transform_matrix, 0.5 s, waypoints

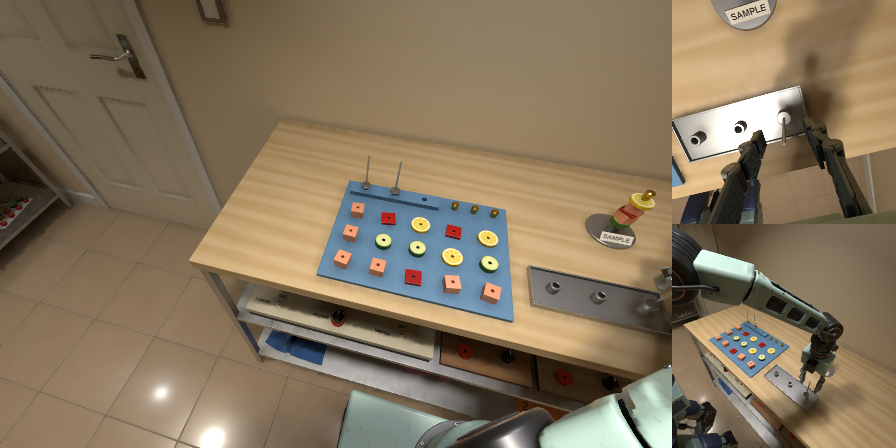R 454 -387 122, 0 0 -100, 2 -100 0, 54. Base. Camera -7 156 659, 60 18 -78, 28 -96 0
matrix: 1.000 0.022 0.004 0.454 0.022 -1.000 -0.003 -0.387 0.004 0.004 -1.000 0.122; gripper: 0.054
base: 0.000 0.000 0.000

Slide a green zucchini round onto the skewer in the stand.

matrix: 1.000 0.022 0.004 0.458 0.022 -1.000 -0.004 -0.305 0.004 0.004 -1.000 0.158
